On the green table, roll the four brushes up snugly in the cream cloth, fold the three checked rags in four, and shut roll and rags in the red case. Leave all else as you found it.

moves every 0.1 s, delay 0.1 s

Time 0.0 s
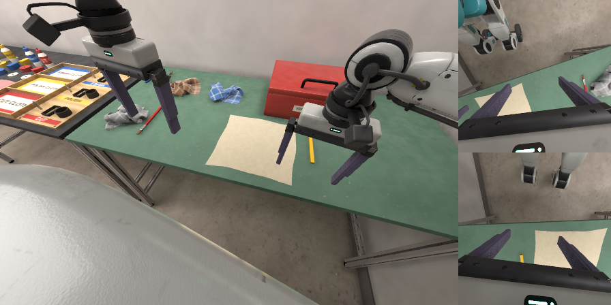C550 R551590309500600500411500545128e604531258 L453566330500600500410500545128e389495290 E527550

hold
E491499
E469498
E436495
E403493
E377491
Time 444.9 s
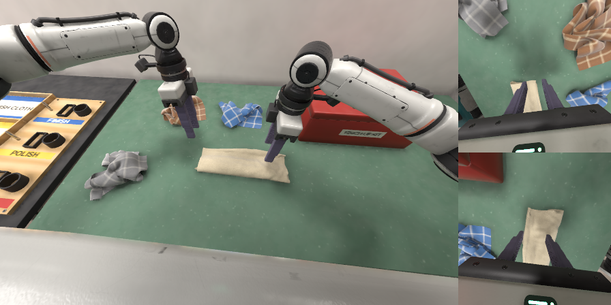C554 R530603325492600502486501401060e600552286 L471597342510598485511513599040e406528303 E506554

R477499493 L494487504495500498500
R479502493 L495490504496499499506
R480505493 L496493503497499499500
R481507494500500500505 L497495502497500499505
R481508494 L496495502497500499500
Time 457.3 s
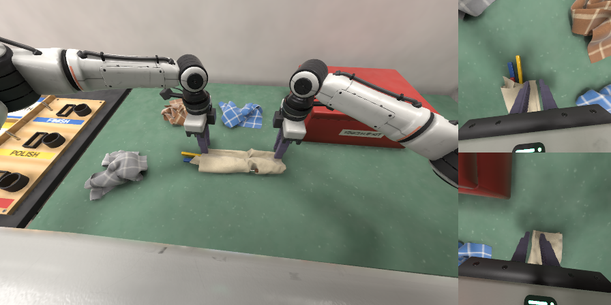C554 R542615331500600500489500401027e600555285 L480615337500600500511500599026e413531306 E506554

R500504500 L500504500
hold
hold
hold
hold
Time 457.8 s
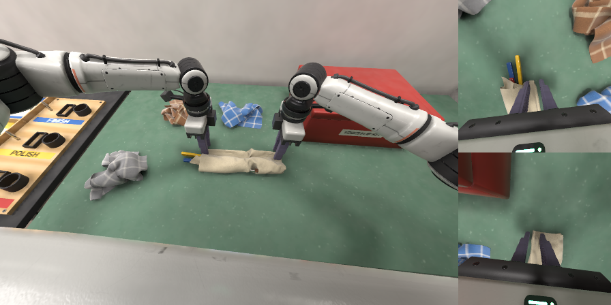C554 R542616331500600500489500401027e600555285 L480616337500600500511500599026e413532306 E506554

hold
L500501500
R500501500 L500502500
R500502500 L500502500
L500502500
hold
R500501500500500501495 L500501500500500501496
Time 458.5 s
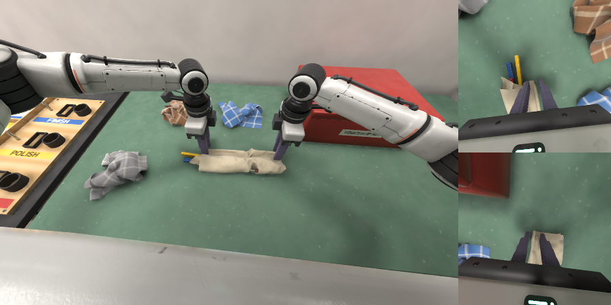C554 R542616331500600500489500401027e600555285 L480617337500600500511500599026e413533306 E506554

L500502500
R500501500500500500500
R500502500
hold
L500503500
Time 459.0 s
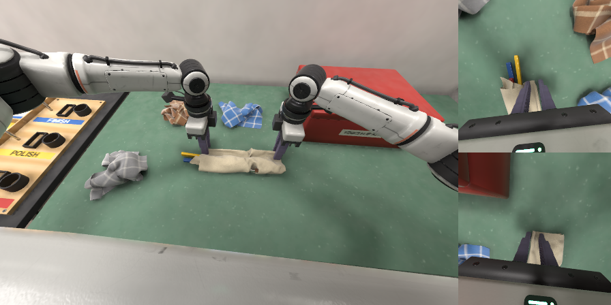C554 R542617331500600500489500401022e601556284 L480617337499600500511500599022e414533306 E506554

R500500500500500500496 L500503500500500500495
R500501500
L500502500
R500502501
L500503501
hold
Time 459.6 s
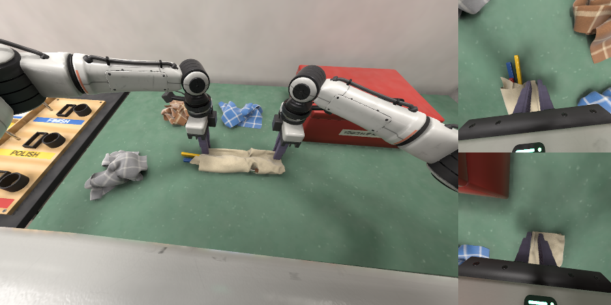C554 R542617332500600500489500401019e601556284 L480617338499600500511500599017e414533307 E506554

R500501500
hold
hold
R500502500
hold
hold
R500502500500500500493 L500503500501500500494
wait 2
R500501500500500500504
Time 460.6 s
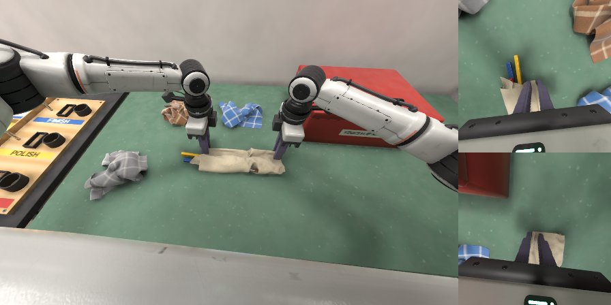C554 R542617331500600500489500401018e601556284 L480617338499600500511500599017e414533307 E506554

hold
R500502501
R500502501500500500497 L499502500500500500497
hold
L500503500
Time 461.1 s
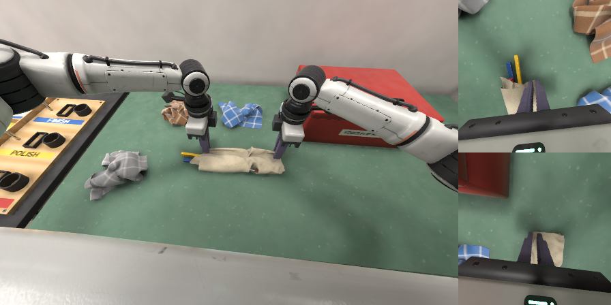C554 R542617332500600500489500401012e601556284 L480617337499600500511500599007e414533307 E506554

R500501500
hold
hold
R500502500499500500497 L500503500500500500497
hold
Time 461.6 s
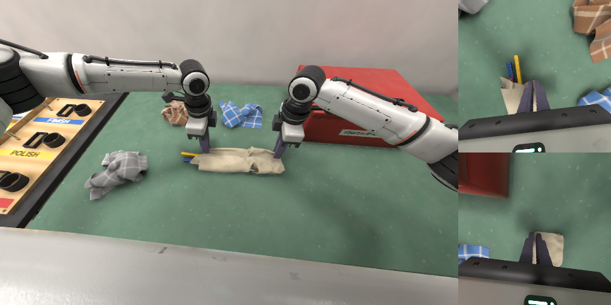C554 R542617331500600500489500401008e601556284 L480617337499600500511500599007e414533306 E506554

R500502500500500500505
L500504500499500500505
R500502500500500500495 L499504500499500500495
L499503500500500500500
hold
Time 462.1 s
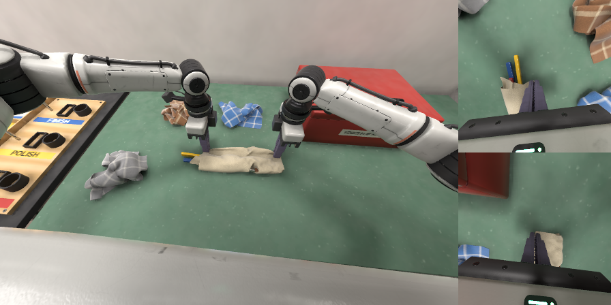C554 R542617331500600500489500401005e600556285 L480617338500600500511500599002e414533307 E506554

hold
L500504500
hold
hold
R500502501
L500503500
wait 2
R502494499 L499495500
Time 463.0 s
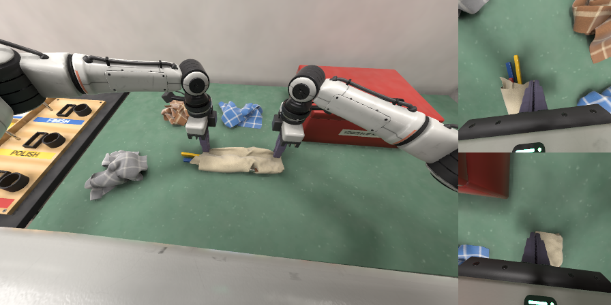C554 R542617331500600500489500401002e600556285 L480617338500600500511500599002e414533307 E506554

R503485498 L498487500
R503480497 L498481499
R503479496 L498480497
R502479494 L498480495
R500478491 L498479493
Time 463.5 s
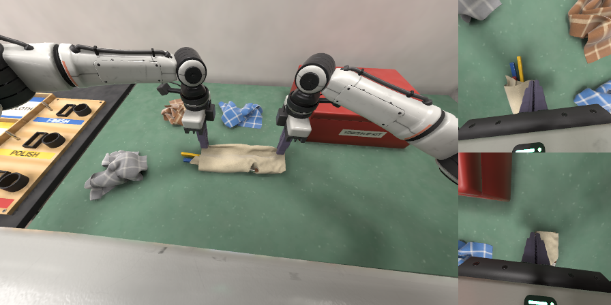C554 R544610330500600500489500401002e602553284 L479610337500600500511500599002e412530306 E506554

R499479489 L499479490
R499481487e506486499 L498481486499500500500
R499483484e507482499 L498483484
R497485481e508485497 L498485481e493489495
R497489478e507487497 L497488478
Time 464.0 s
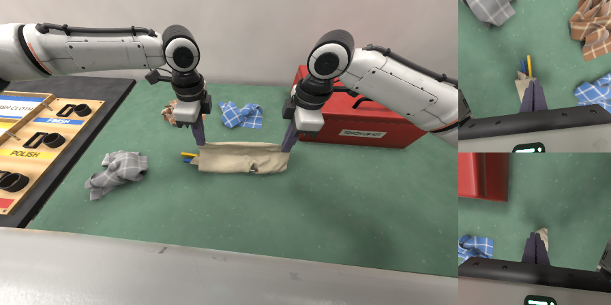C554 R543599323500600501489501401002e605546284 L478599331500600500511500599002e408525303 E506554

R497491476e508486496 L497491476
R497495475e508491495 L497495475
R497498474 L497498474
R497501473 L497501473
R497504472 L497504473
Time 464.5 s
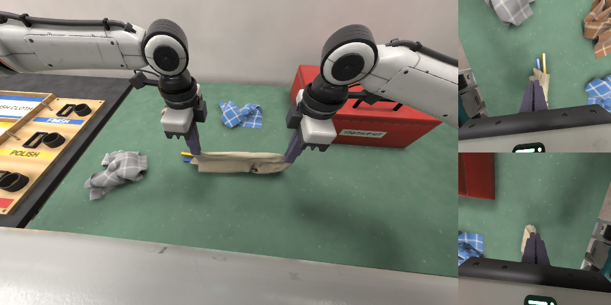C554 R542595310500600501488501401002e610541281 L477595317500600500511500599002e404521301 E506554

R497508473 L497508473
R497512474 L497512474
R497515476 L497515476
R497516478 L497516478
R498517481 L498517480e498504500
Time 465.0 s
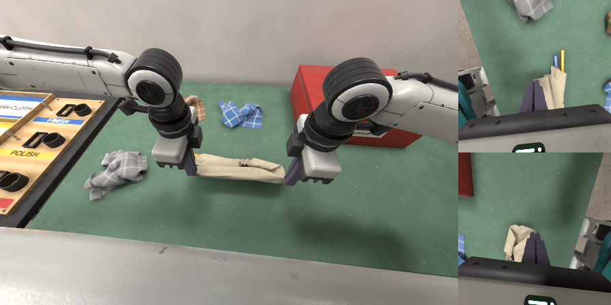C554 R540600296500600500488500401002e612544279 L475600303500600500511500599002e400523299 E506554

R498519483 L498518483
R498519486 L499519486
R499518488 L499519488
R499511493 L499511493
hold
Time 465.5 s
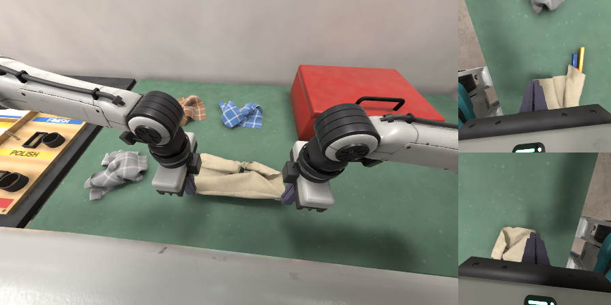C554 R539609287500600500488500401002e613550276 L474610294500600500511500599002e401527300 E506554

R500500500 L500500500
hold
hold
hold
R500499501 L500498502
R501489508501500500500 L501489508502500499500
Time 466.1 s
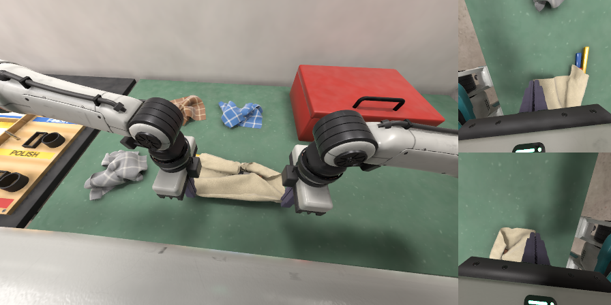C554 R539610286500600500489500401002e613551276 L474610294500600500511500599002e401528300 E506554

R502479515503500500500 L502479515503500499500
R502475518504500500500 L502475518504500500500
R503476519504500499500 L502475520504500500500
R503478520504500499500 L503477520504500500500
R502480521505500499500 L503480521505500499500
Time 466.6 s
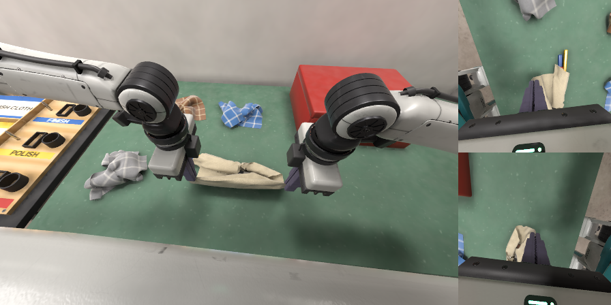C554 R540599295500600506489506401002e613545278 L475599302501600506511494599002e400523299 E506554

R502482522505500499500 L503482522506500499500
R502483522505500500500 L502483523506500500500e501490499
R503483523506500500500 L503484523506500500500e502488499
R504484524506500499500 L503484523506500499500
R503485524507500499500 L503485525506500499500
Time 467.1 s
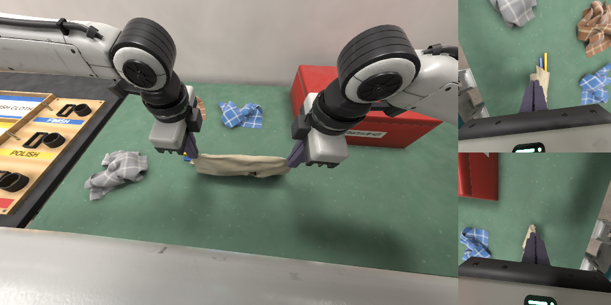C554 R541589307501599515489515402002e612540279 L476589314502599516511484598002e400517298 E506554

R502485525508500499500 L502486526507500499500
R503486526508500499500 L503486526508500499500
R503487526508500499500e500489501 L503486526508500499500
R503487525508500499500e500491501 L503487525508500499500
R503486524508500499500 L503487524508500499500
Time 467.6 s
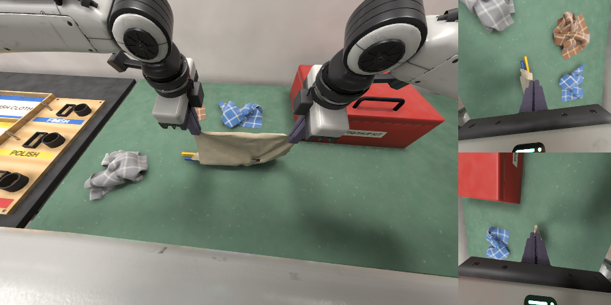C554 R543581321503596529489529405002e611535281 L478581329504596529511471595002e401515298 E506554

R503487522507500499500 L503487522508500499500
R502487520507500499500 L502487520507500499500
R502487518507500500500 L502487518506500499500
R502487517507500500500 L502486517506500499500
R502486517506500499500 L502486517507500500500e502493499
